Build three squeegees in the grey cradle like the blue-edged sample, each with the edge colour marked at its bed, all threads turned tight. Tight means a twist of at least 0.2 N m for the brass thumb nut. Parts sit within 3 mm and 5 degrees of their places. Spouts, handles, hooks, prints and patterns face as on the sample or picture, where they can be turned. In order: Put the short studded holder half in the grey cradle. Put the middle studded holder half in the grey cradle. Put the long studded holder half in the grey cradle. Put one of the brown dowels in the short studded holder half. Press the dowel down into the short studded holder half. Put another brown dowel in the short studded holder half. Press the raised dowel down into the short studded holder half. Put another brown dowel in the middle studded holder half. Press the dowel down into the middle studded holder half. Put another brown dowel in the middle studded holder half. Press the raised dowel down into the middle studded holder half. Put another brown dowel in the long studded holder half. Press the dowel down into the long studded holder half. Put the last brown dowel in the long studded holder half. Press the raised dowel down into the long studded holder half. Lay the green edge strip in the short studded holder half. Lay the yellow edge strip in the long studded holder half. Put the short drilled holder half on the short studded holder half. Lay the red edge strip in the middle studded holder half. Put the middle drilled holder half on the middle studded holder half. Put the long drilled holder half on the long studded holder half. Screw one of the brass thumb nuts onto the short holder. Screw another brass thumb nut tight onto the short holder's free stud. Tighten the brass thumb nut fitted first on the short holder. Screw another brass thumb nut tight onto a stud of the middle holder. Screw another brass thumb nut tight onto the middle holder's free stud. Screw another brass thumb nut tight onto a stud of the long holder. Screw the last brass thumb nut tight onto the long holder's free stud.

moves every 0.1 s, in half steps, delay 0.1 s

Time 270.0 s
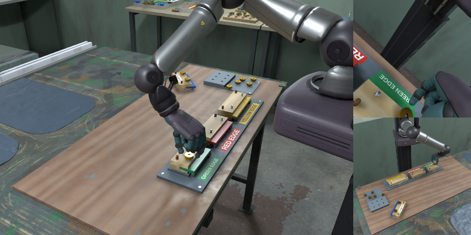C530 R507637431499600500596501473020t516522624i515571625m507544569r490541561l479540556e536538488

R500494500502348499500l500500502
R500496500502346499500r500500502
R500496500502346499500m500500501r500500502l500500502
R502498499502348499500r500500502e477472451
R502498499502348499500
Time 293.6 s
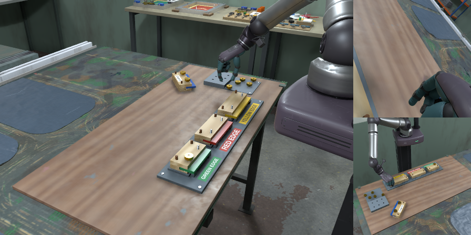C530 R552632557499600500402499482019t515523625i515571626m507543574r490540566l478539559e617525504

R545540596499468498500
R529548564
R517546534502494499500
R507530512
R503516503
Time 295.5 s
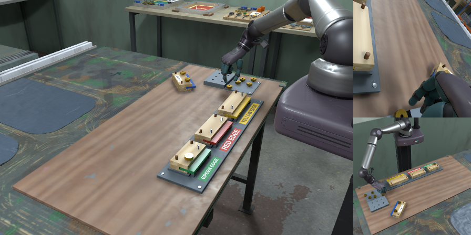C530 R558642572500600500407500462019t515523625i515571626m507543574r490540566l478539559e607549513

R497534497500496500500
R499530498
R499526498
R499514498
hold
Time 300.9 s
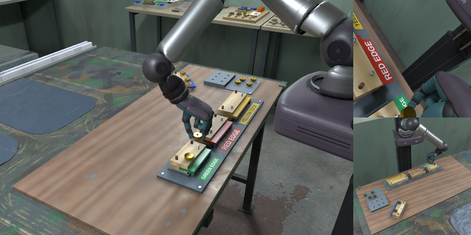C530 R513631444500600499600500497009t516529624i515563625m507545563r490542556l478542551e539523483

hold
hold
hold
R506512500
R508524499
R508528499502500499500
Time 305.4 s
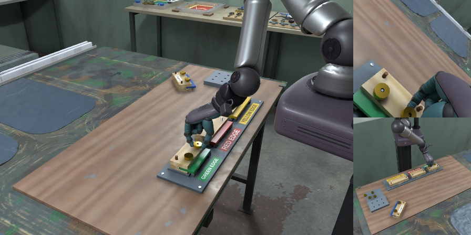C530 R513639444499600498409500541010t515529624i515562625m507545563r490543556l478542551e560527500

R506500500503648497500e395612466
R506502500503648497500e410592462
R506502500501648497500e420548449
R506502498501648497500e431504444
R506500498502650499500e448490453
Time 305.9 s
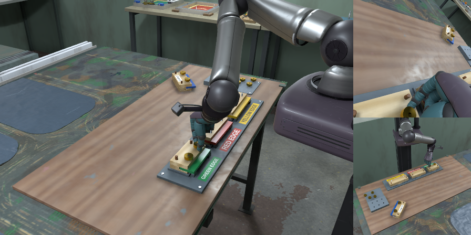C530 R514639445499600499487501599010t515528624i515561625m507545563r490543556l478542551e541545494

R503500497502650499500
R503500497500650500500
R501502497499650498500
R502502499499650498500e536544539
R502502499497650499500
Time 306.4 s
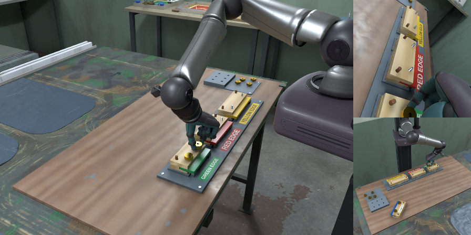C530 R514639445499600500578500563010t515528624i515562625m507545563r490543556l478542551e536547490

R502502499498650501500t504520494i503484495
R502500499498650501500e579530558
R502502499500650500500
R500502500498644501500e604524561
R500500500498606501500
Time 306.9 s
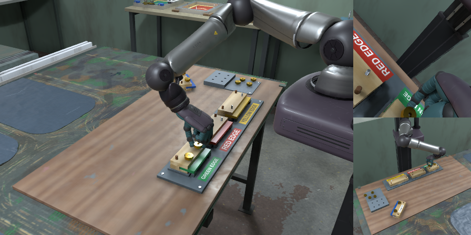C530 R514639444500600501594501466010t515529624i516562625m507545563r490543556l478542551e548553500

hold
hold
R500502500
R500502500500504500500
hold
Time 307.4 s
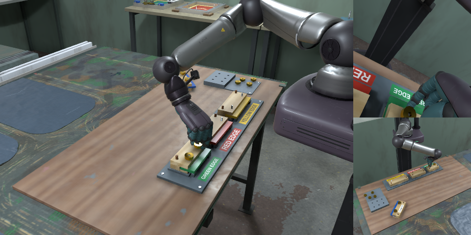C530 R514639444500600500576500435009t515529624i516562626m507545563r490543556l478542551e558555506

hold
Rt505520494i502483494
Rt503510497i501491497
R500502500501496502500t499500500i501500500
R501500502501492502500t499498500i500502500
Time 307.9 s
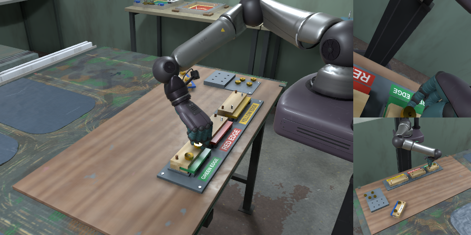C530 R514639444500600500576500435010t516529624i516563626m507545563r490543556l478542551e558555506

R501498502501488502500t499496500i500504500
R502494499500462500500t500494500i500507500m500499503r500499502l500499501
R502486499500422500500i499507499m500499506r500497503l501497503
R501480497500382500500t500498500i499503500r500498506l501498506
R499480498500360500500i499500500m499500506r500499504l501499504e411476444
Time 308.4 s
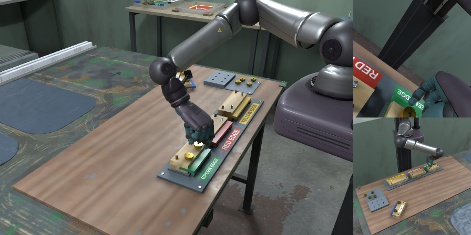C530 R514638445500600500590500457020t515523624i516571625m507544567r490541558l478540553e554554504

R501486497500352500500m499500506l500500502e420476444
R502492499502350499500r500500502l500500502e427450440
R503494501502348499500e437434438
R502496499502348499500r500500502
R502496499502348499500m500500501r500500502l500500502
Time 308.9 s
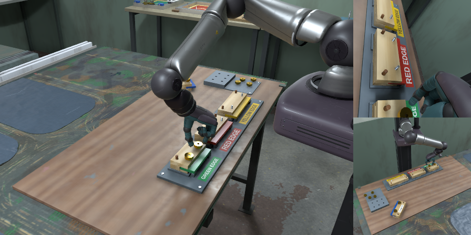C530 R514636445499600500584501555019t515523624i515571626m506543573r490540563l478540557e538546492

R502498499502348499500r500500502
R503498501502350499500r500500502l501500501e501446482
R502498499502350499500
R502498499502350499500l501499501e534440509
R504496498501348502500
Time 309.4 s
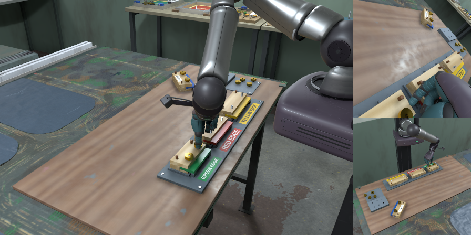C530 R514636445500600500495500600019t515523624i515571626m506543574r490540566l479540559e535534486

R504496498501348502500
R506496498501348502500e599424534
R505496496500348500500
R506498498500348500500e628430537
R506498498501348502500
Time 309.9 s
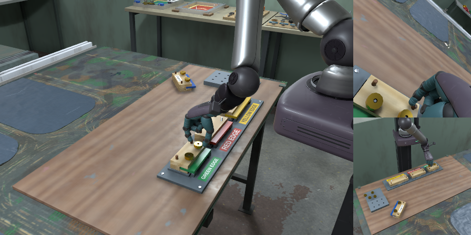C530 R513636444500600500411500545019t515523624i515571626m506543574r490540566l479539560e550520491

R507498501501348502500
R508498503501348502500
R509500507502348499500
R508500510502348499500e560544544
R506500510502348499500e524560542
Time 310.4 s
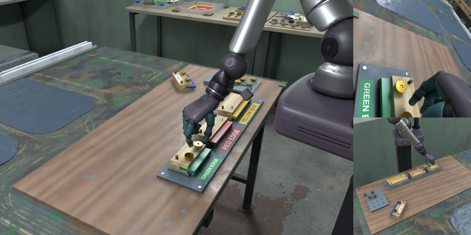C530 R514636443499600500417500445019t515523624i515571626m506543574r490540566l479539560e571512497

R502498510500348500500e488568533
R499496507497348499500e452568520
R498498505497350499500
R497502503499350498500
R498510501499350498500
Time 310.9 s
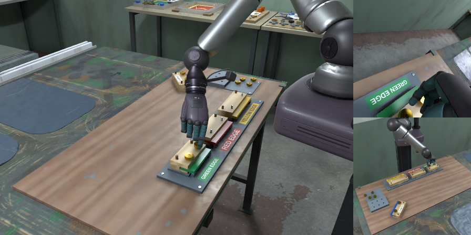C530 R515636444499600500507501400019t515523624i515571626m506543574r490540566l479539560e568524502

R497518499501348497500
R497518499501374497500
R496512500499418498500
hold
hold
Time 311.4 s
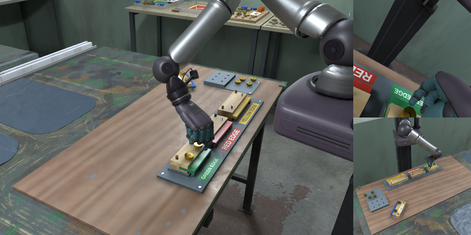C530 R514639445500600500580500440019t515523624i515571626m506543574r490540566l479539560e548532496

hold
hold
Rt500504500i500494500
R502498499
Rt500504500i500494500
Rt500504500i500494500
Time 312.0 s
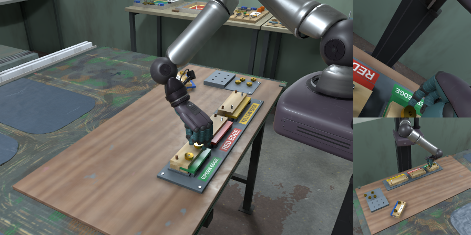C530 R514639445500600500582500442014t515526624i515567626m506543574r490540566l479539560e547533495

Rt500504500i500496500
Rt500504500i500499499
Rt500505499i501491498m500500499l500500499
Rt501512496i502484495m500500497r500500497l500500497
R502500499500508500500t501517494i503478493l501500497
R502500499500544500500i503480493m500500497r500500497
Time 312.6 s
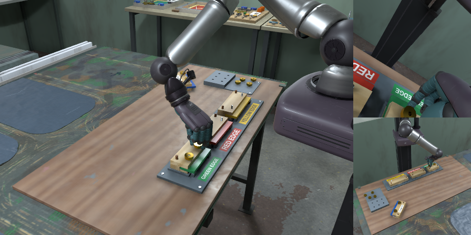C530 R514639445500600500582500442009t515529624i515563626m506543573r490540565l479539559e547533495

R502498499501586502500t502518495i504480493m500500497r500500497l501501497
R502498499501620502500m500500497
R502498499500636500500t502519494m500500497r500500497l500500498
R503500501498642501500m500500497r500500497l500500498
R503498501498646501500
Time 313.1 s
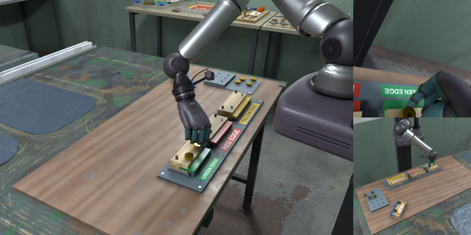C530 R514639444500600501539501408009t514529624i518562626m506543568r490540561l479540555e558530500

R503498501498646501500t505519494i501481493m500500497r500501497l500501498
R502498499498646501500
R502500499498644501500
R502498499498644501500t506519494i502482493m500501498r500501499l500501499
R502498499500646500500
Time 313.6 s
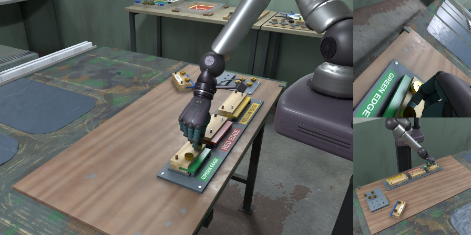C530 R514639444500600500444500417009t514529624i516562626m506544565r490541557l479540552e573521502

R502498499500646500500e440484471
R503500501502646499500i503483494m500501499r499501499l500501499
R505500502502644499500e405542481
R507500501504644498500
R508500499504642498500e383580475
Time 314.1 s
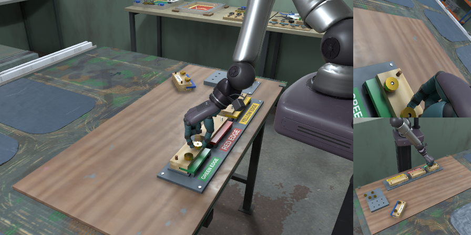C530 R513639444500600498400500503010t515528624i516561625m506545562r490542556l478542551e562518497

R508500499504642498500e384588471
R507500497504644498500e394594469
R505500496502644499500e409590469
R505500496501644497500
R505500496501644497500
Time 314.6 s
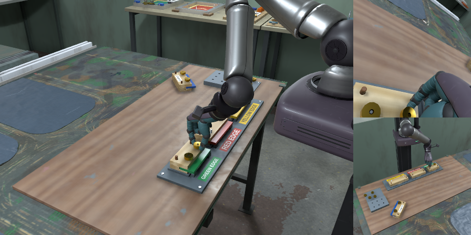C530 R514639445499600499448500585010t516528624i516561625m506545562r490542556l478542551e542534492

R505500496501644497500e458550477
R502500495499644498500
R502498495499644498500e486526493
R500500496500644500500e498506501
R500500496500646500500
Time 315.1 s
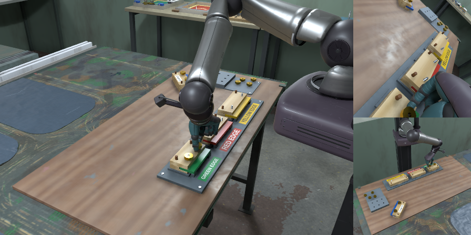C530 R514639445499600500542500591010t516528624i516561625m506545562r490542556l478542551e535545488

R499500498500646500500
R499498498498646501500
R499500498498646501500
R499500498498646501500e575524560
R500500500498646501500
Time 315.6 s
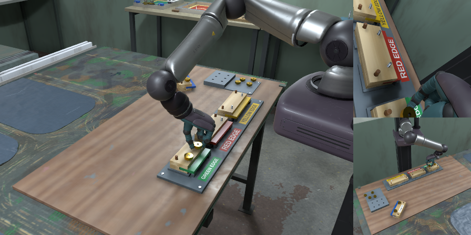C530 R514639444500600501599500514010t515528624i516561625m506545562r490542556l478542551e540547493

R498500501498638501500
R498500501498602501500
hold
hold
hold
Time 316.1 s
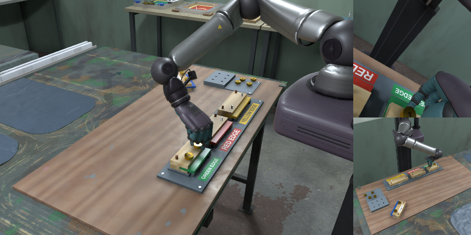C530 R514639444500600501578500438010t515528624i516562626m506545562r490542556l478542551e554549504

hold
hold
Rt501510497i501491497
R502498499500496500500t499500500i500499500
R502498499500492500500t500498500i500502500
